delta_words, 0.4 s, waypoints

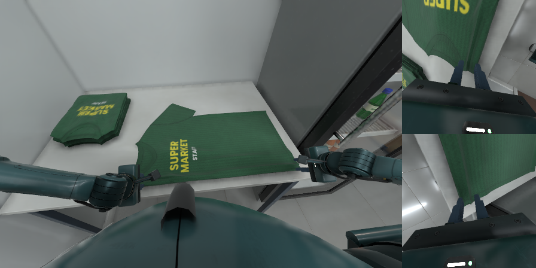R 379 510 301, -6 87 50, -9 -50 86, 25. L -216 509 232, -7 86 50, 10 50 -86, 25. Base. Head -6 48. Camera 1359, 0 74 67, 100 0 0

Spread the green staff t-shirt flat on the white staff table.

R up 34 tipnear 3 tipright 1 open 25 L up 34 near 1 tipnear 3 open 25 B500500500 E500500
